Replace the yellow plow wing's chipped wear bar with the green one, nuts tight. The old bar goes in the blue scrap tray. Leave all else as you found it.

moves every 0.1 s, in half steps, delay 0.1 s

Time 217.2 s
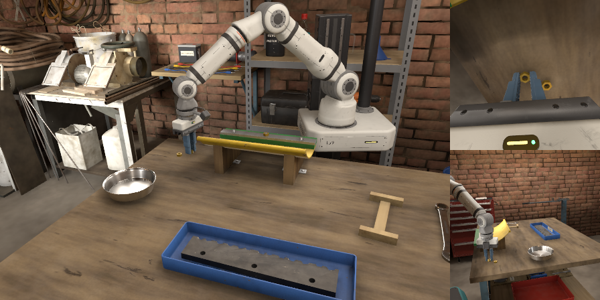C526 R464633528500600500443500418016e538525557

hold
hold
R500462500
R500424500499500502500
R503398497496494509500
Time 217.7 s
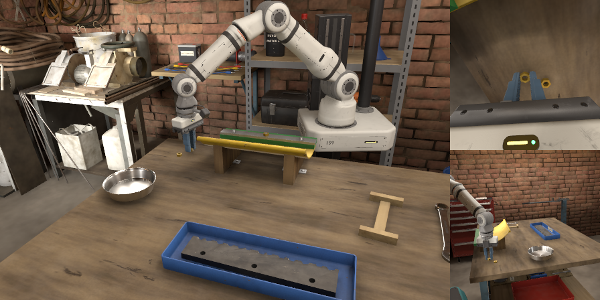C526 R464626528499600500443499418016e541522558

R509398495494488519500
R515408491493480525500
R522422490492476529500
R530436487492474529500
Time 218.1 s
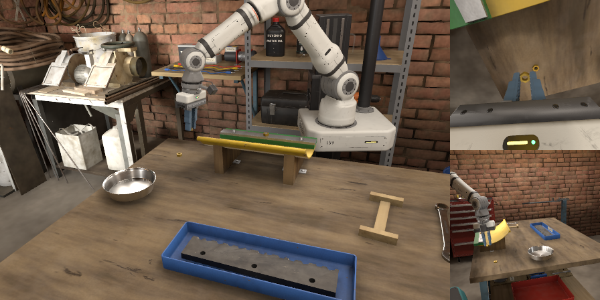C526 R467607527483598494454487412016e555509562

R540442485492474529500
R550450481493474530500
R561460476494472528500
R580470472499468522500
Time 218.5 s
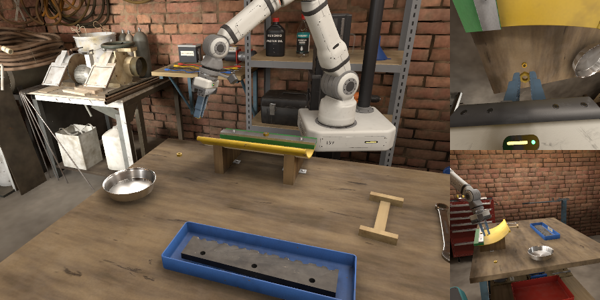C526 R477597523465592484476475406016e572499567

R596476470502464514500
R609486467506462507500
R611496466507462503500
R614500465510460502500
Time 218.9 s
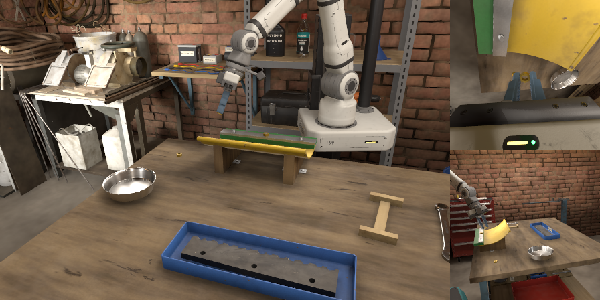C526 R498593516463590477503477403016e588493571

R613500467511460500500
R612500469510460498500
R607502471512462492500
R598504476517466486500
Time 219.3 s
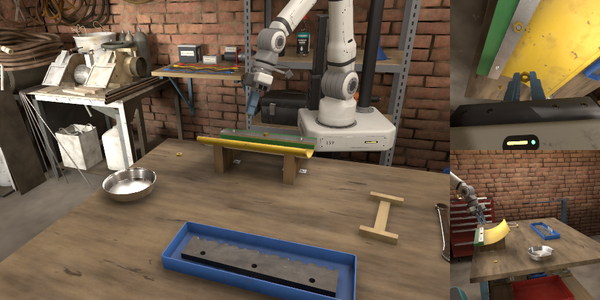C526 R521593510470592475530484406016e599491576

R588504480521470481500
R581504481522472479500
R580506483524472480500
R582508484525474478500
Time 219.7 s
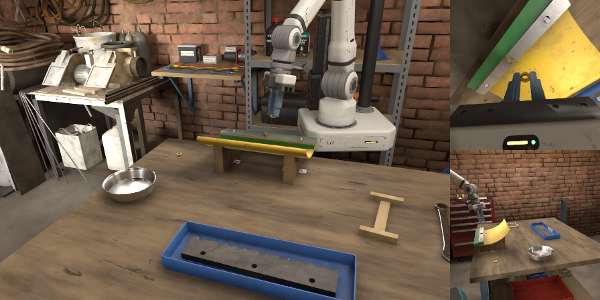C526 R539594506486598485548494413016e601491575

R582512484524474480500
R577524484521480483500
R568534484514480489500
R542526490508448492500
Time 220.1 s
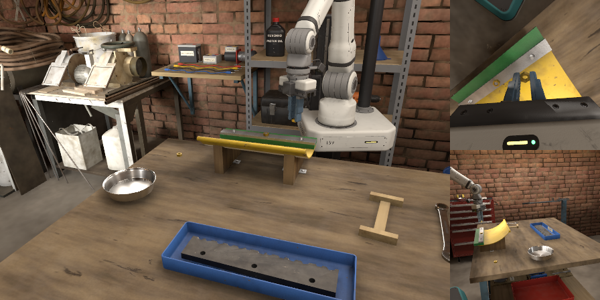C526 R554599502499600499561500421016e600492569

R515510496503412497500
R500500500500392500500
R500500500500386500500
R500500500500386500500
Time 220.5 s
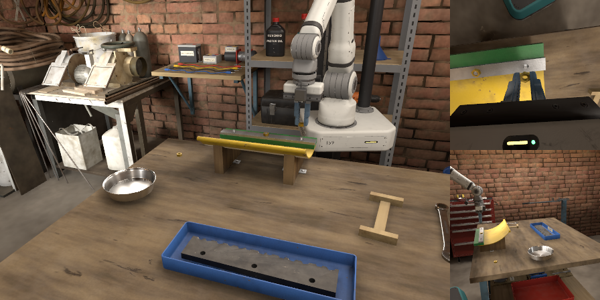C526 R556600502500600500598500479016e599492568

R500500500500386500500
R500500500500386500500
R500498500500386500500
R500498500500386500500
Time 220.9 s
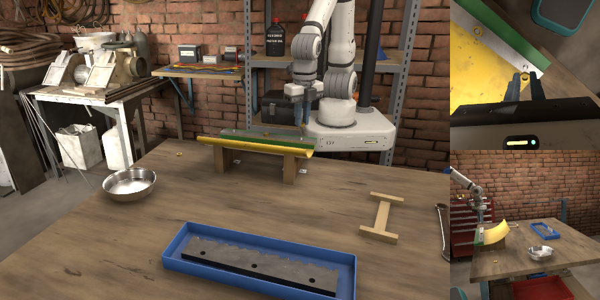C526 R556600502500600500583500556016e599492568

R500500500500386500500
R500500500500386500500
R500500500500386500500
R500500500500384500500
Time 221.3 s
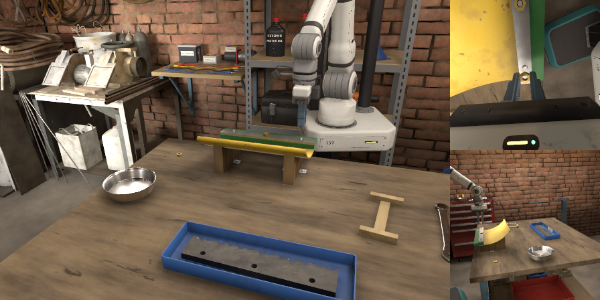C526 R556600502500600500516500599016e599492568

R500500500500392500500
R500500500500430500500
hold
hold
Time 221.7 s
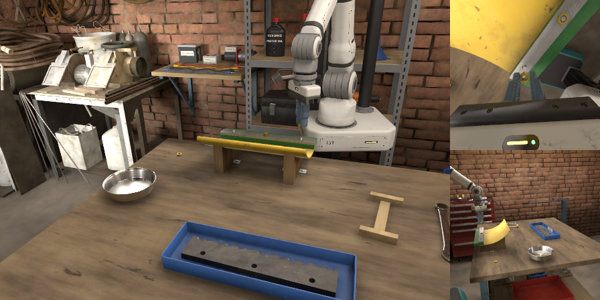C526 R556601502499600500465500594016e599492568

R500498500500500500500
hold
R500502500
R500516500
R500530500
R500536500
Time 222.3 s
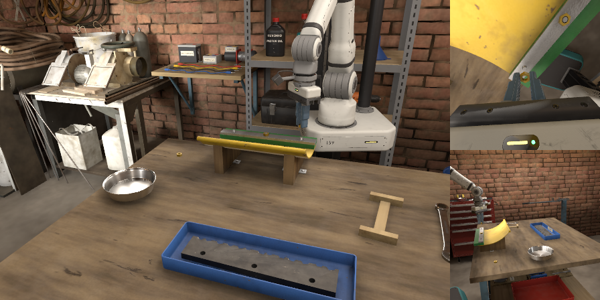C526 R556603502499600500465500594016e598492567

R500532500
R500526500
R500522500
R500520500
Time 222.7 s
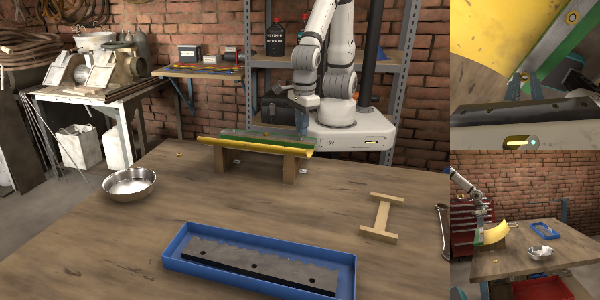C526 R556609502499600500465500594016e596493564

R500514500
R500508500
hold
hold
R500506500500546500500
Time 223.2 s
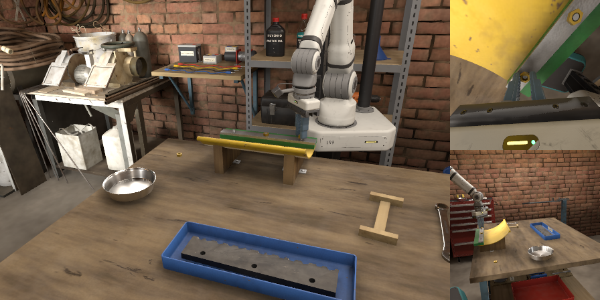C526 R556611502499600500465500594016e596493563

R500506500500592500500
R500506500500616500500
R500506500500618500500
R500506500500618500500
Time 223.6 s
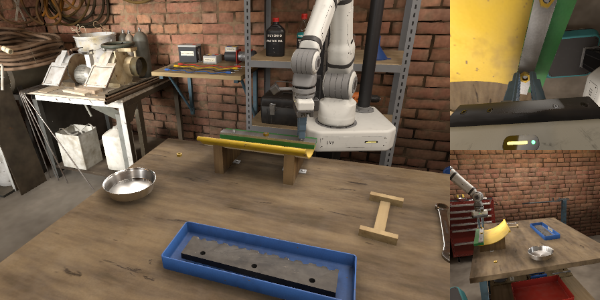C526 R556611502500600500526500597016e596493563

R500506500500618500500
R501506498500620500500
R501506498500620500500
R501506498500618500500
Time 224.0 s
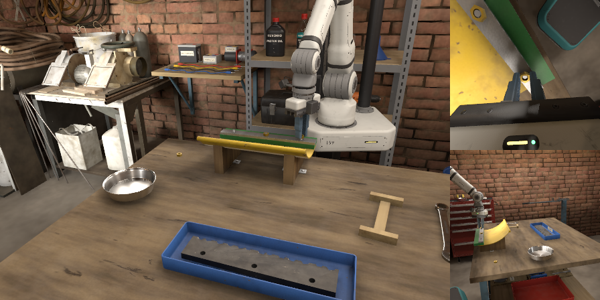C526 R557611502500600500589500546016e596494563

R499506497500618500500
R499506497500620500500
R499506497500620500500
R498506499499618502500
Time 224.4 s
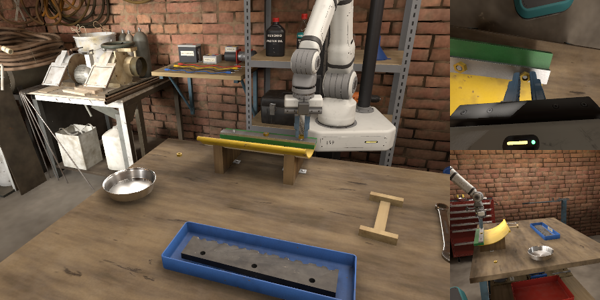C526 R557611502500600500594500465016e596494563

R498506499499618502500
R498506499500620500500
R498506499500620500500
R498506499500618500500
